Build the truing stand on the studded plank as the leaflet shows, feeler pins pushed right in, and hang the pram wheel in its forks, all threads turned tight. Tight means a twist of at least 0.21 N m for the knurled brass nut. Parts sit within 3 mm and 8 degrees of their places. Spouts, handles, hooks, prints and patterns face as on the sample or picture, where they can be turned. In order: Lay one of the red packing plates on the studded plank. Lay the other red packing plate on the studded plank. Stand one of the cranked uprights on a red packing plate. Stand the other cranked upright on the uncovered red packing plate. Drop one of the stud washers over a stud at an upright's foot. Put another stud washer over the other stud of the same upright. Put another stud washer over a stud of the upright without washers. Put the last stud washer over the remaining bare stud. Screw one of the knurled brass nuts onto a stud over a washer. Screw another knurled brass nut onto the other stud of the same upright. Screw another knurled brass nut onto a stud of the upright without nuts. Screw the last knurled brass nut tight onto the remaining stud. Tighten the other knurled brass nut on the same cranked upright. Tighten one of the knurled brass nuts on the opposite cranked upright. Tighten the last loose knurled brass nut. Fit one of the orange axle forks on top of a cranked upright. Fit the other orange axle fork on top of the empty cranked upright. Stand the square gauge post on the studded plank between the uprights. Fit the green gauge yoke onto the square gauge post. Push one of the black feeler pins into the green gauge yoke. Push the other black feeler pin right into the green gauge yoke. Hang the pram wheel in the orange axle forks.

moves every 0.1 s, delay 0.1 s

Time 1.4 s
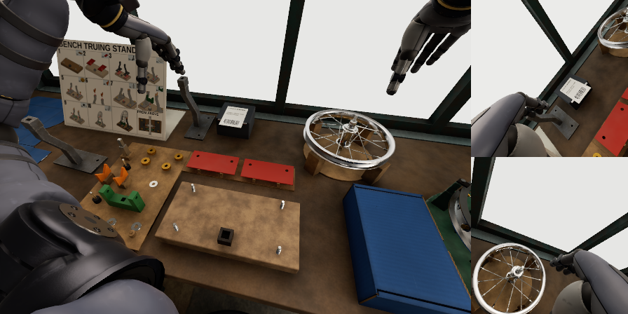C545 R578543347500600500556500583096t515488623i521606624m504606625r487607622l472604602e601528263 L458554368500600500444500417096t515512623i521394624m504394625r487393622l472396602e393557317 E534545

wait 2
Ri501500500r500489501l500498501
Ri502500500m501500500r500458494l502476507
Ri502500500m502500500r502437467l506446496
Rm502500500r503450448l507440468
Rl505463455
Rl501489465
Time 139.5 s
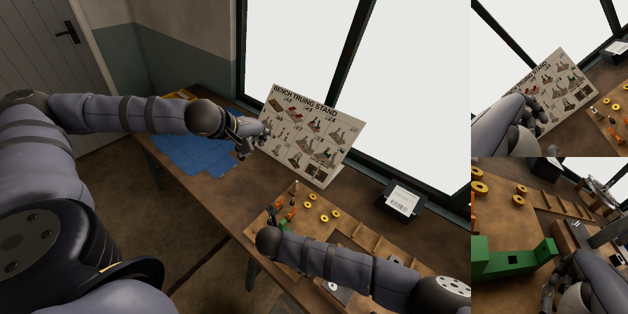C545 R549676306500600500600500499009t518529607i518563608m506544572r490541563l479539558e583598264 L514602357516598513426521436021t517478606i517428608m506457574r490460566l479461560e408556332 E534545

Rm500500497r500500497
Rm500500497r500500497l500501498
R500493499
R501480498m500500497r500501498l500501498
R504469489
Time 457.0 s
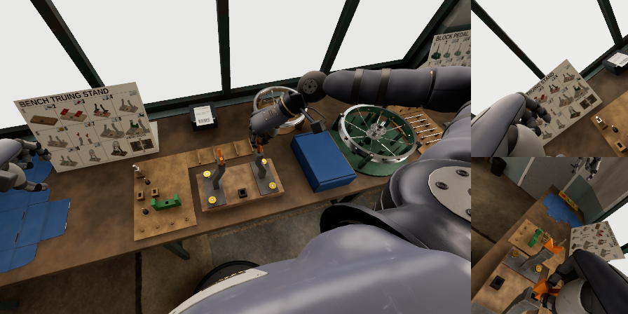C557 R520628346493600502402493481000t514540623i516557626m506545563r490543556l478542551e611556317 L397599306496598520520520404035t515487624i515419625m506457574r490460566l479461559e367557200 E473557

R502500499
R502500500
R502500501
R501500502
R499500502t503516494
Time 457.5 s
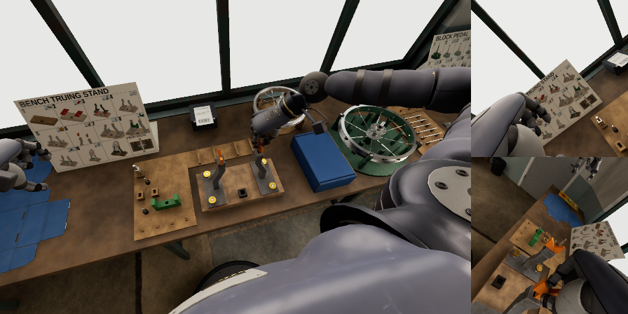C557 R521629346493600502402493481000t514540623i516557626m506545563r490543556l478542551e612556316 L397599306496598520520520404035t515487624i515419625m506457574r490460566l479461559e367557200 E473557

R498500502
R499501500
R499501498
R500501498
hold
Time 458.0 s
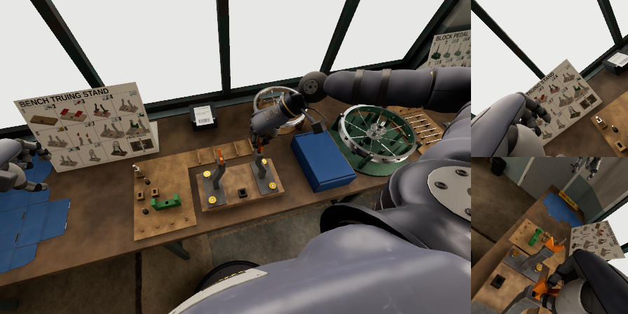C557 R520629346493600502402493481000t514540624i516557626m506545563r490543556l478542551e611556316 L397599306496598520520520404035t515487624i515419625m506457574r490460566l479461559e367557200 E473557

hold
hold
R500502500
R500505500
R500507500
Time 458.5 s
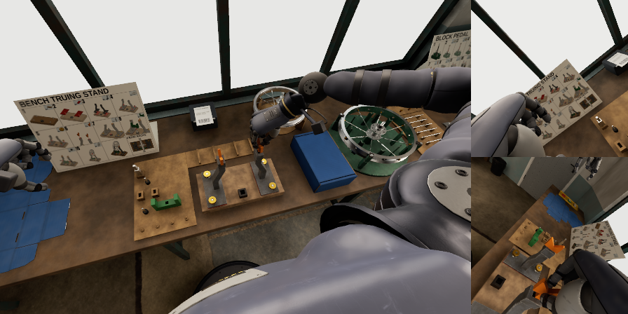C557 R520629346493600502402493481000t514540624i516557626m506545563r490543556l478542551e611556316 L397599306496598520520520404035t515487624i515419625m506457574r490460566l479461559e367557200 E473557

R500499500
hold
R500500502
Rt504517493i503484494
hold
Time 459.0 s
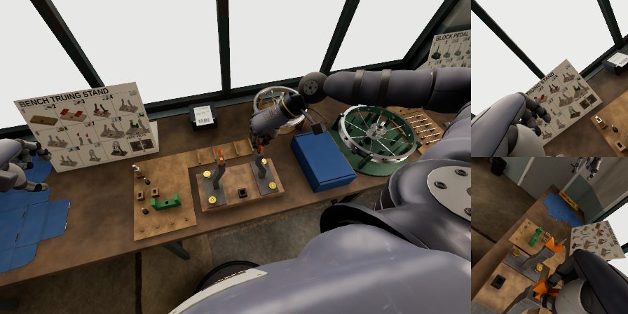C557 R520629346493600502402493481000t514540624i516557626m506545563r490543556l478542551e611556316 L397599306496598520520520404035t515487624i515419625m506457574r490460566l479461559e367557200 E473557

hold
R500492500
R500486500
R500488500
hold
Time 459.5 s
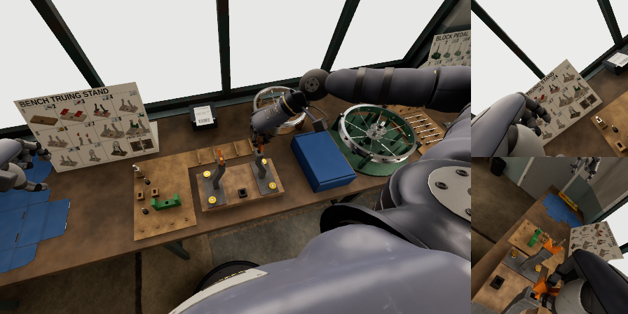C557 R520626346493600502402493481000t515540624i517557626m506545563r490543556l478542551e612555316 L397599306496598520520520404035t515487624i515419625m506457574r490460566l479461559e367557200 E473557

hold
hold
R500501500498501502500
R501502500496501504500
R501502499495502504500
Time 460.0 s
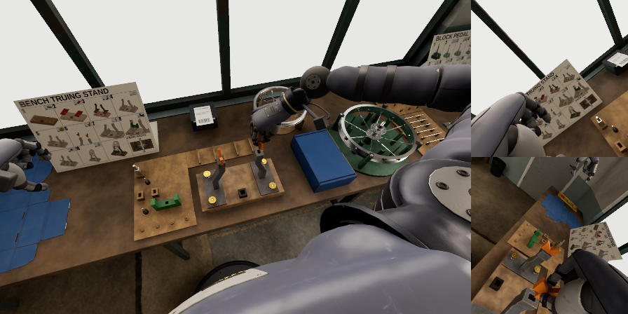C557 R520625346492600501402492481000t515540624i517557626m506545563r490543556l478542551e612555315 L397599306496598520520520404035t515487624i515419625m506457574r490460566l479461559e367557200 E473557

R501502499495502504500
hold
R501500500499500501500
hold
hold
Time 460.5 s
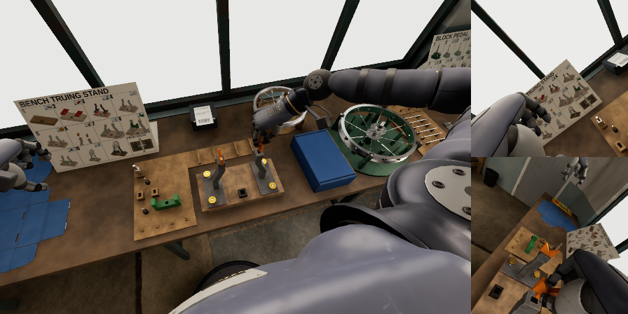C557 R520626345486599495402486484000t515540624i517557626m506545563r490543556l478542551e613556315 L397599306496598520520520404035t515487624i515419625m506457574r490460566l479461559e367557200 E473557

hold
R500502499
R500505499499500500500
R500506500499499500500
R500505500
R500504500
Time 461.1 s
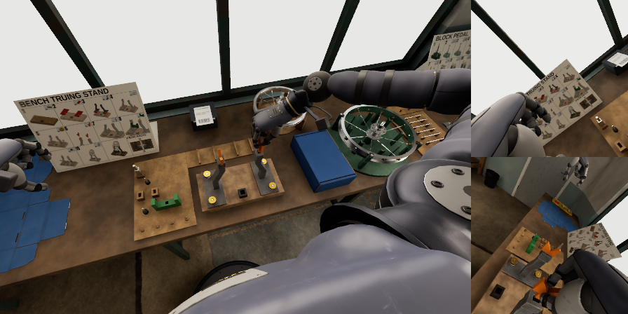C557 R520628345486599494402486483000t515540624i517557626m506545563r490543556l478542551e612556316 L397599306496598520520520404035t515487624i515419625m506457574r490460566l479461559e367557200 E473557

R500504499
R500505499
R500505500
R500505500
R500505500
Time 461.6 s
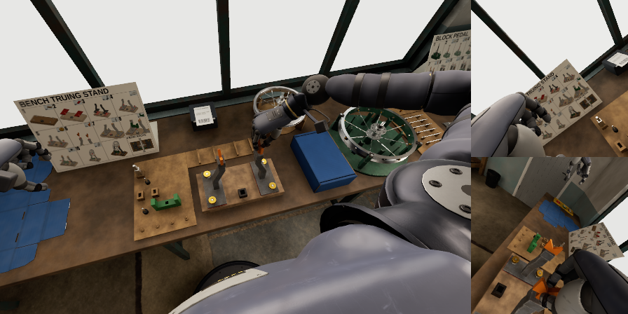C557 R520630345486599494403486483000t515540624i517557626m506545563r490543556l478542551e612557316 L397599306496598520520520404035t515487624i515419625m506457574r490460566l479461559e367557200 E473557

R500506500
R500506500
R500506499
R500504499
R500500500
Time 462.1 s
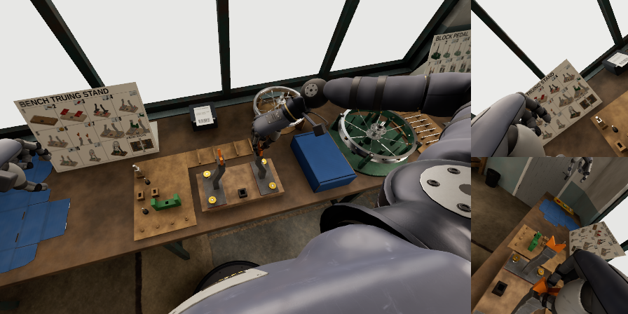C557 R520633345486599494403485483000t515540623i517558626m506545563r490543556l478542551e611558317 L397599306496598520520520404035t515487624i515419625m506457574r490460566l479461559e367557200 E473557

hold
hold
hold
R500500499
hold
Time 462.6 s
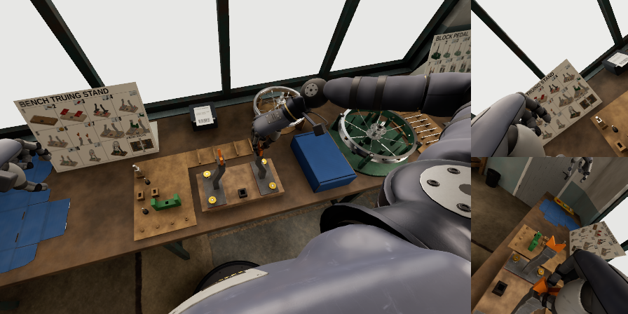C557 R520633345487599494402486483000t515541623i517558626m506545563r490543556l478542551e611558317 L397599306496598520520520404035t515487624i515419625m506457574r490460566l479461559e367557200 E473557

Rt502509497i501490497
Rt500501500i500499500
Rt500499500i500501500
Rt500497500i500502500
Rt501496500i500503500
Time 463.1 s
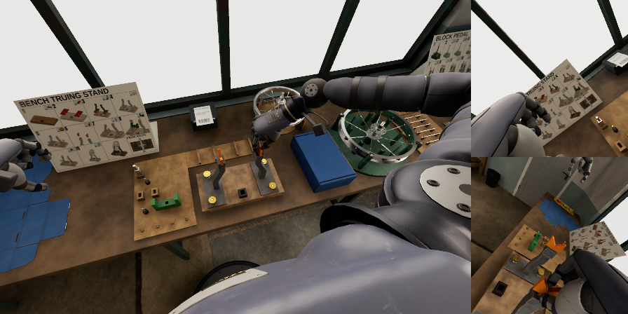C557 R520633345486599494402486483000t515540624i516559626m506545563r490543556l478542551e611558317 L397599306496598520520520404035t515487624i515419625m506457574r490460566l479461559e367557200 E473557

Rt500492500i499506499m500500502r500499502l500499501
Rt500480500i499514499m500499505r500498504
Rt500476500i499519499m500499504r500497505l501498505
Rt500482501m500499507r500499506l501499503
Rm500500506r500500504
